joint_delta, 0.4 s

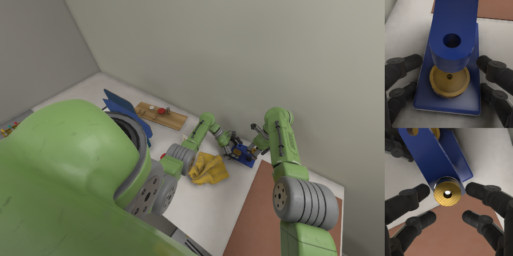R joints -25 30 57 1 34 -107 81, 588 39 972, 0 -1 -100, 93 -37 0, 39, tips 18 -28 146, 18 27 146, -18 24 145, -18 -24 146. L joints 15 14 32 33 84 -104 22, 585 127 888, 15 -77 -62, -98 -19 0, 59, tips 18 38 147, 18 -37 146, -18 -44 147, -18 44 147. Torso joints 805. Base. Head 39 51. Camera 94 49 1646, 48 39 -78, 63 -78 0

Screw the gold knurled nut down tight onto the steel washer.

R502502487514502494411499t500501501i500501500m500503501r500498500 L501497502503498500499501t500500500i500500500m500543488r500456488 B500500500
